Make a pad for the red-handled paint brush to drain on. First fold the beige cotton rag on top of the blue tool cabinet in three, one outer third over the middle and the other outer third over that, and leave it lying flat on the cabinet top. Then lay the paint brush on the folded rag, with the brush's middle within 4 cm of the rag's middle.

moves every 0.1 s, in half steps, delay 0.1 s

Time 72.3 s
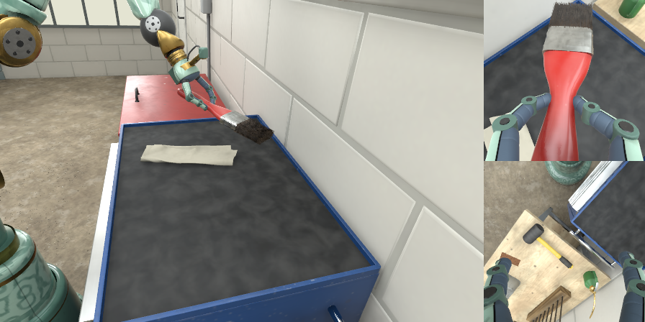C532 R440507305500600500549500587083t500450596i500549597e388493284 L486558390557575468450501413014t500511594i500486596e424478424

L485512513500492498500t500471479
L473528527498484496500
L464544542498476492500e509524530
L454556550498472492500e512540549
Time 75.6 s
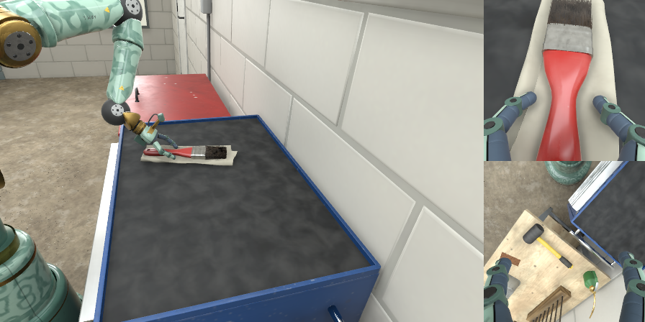C532 R440507305500600500549500587083t500450596i500549597e388493284 L460605424576564506508500400052t500532596i500469597e429523453

hold
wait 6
L496494500
L496490500
L498480500
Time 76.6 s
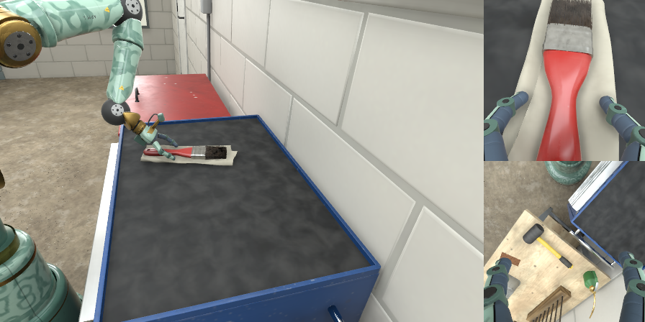C532 R440507305500600500549500587083t500450596i500549597e388493284 L460605424576564506508500400058t500534596i500466597e429523453

L500464500
L504448506500502506500
L515434513499502514500
L525426521497500522500
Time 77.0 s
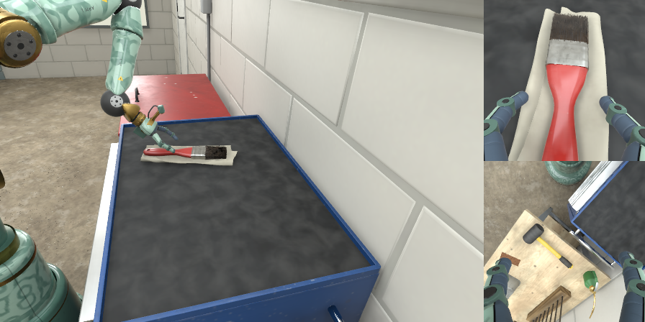C532 R440507305500600500549500587083t500450596i500549597e388493284 L460598424575566506507500400058t500534596i500466597e430513450

L531422529497500530500
L529428529497500528500
L521446521499500522500
L511468514499500514500
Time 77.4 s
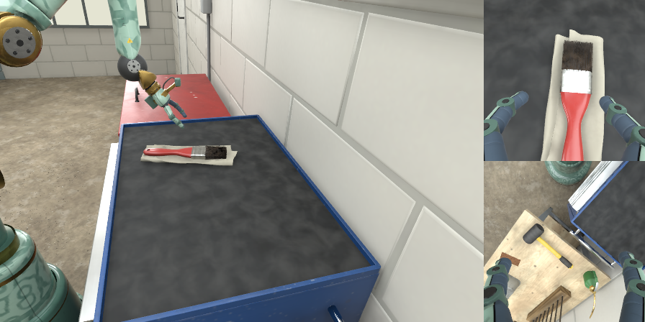C532 R440507305500600500549500587083t500450596i500549597e388493284 L467583430561579504507500400058t500534596i500466597e425488438

R498498500 L502486506
hold
hold
hold
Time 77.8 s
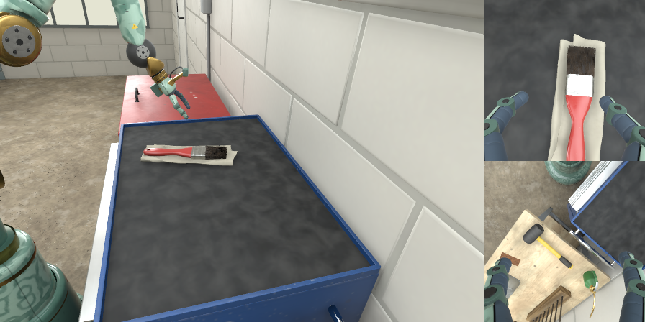C532 R440507305500600500549500587083t500450596i500549597e388493284 L468579432556583504507500400058t500534596i500466597e422484435

hold
hold
L498500498
hold
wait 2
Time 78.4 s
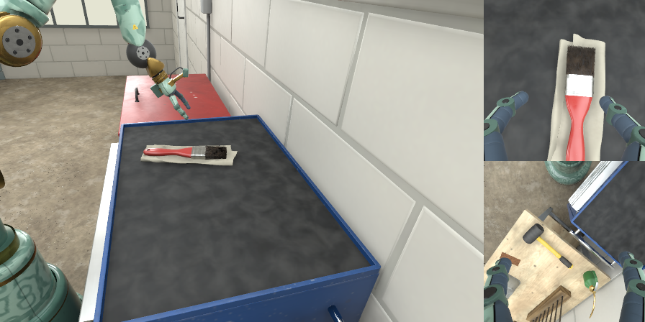C532 R440507305500600500549500587083t500450596i500549597e388493284 L468579431556583504507500400058t500534596i500466597e423484435

hold
hold
hold
hold
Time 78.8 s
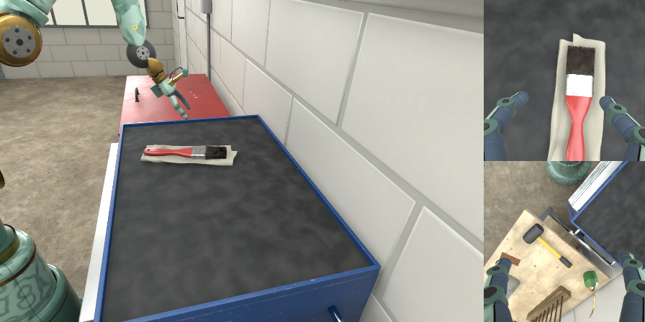C532 R440507305500600500549500587083t500450596i500549597e388493284 L468579431556583504507500400058t500534596i500466597e423484435

hold
hold
hold
hold
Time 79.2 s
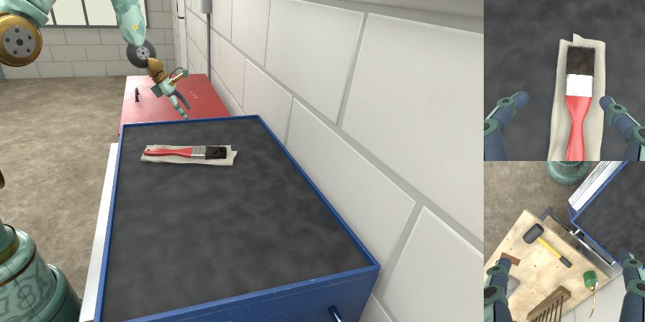C532 R440507305500600500549500587083t500450596i500549597e388493284 L468579431556583504507500400058t500534596i500466597e423484435

done
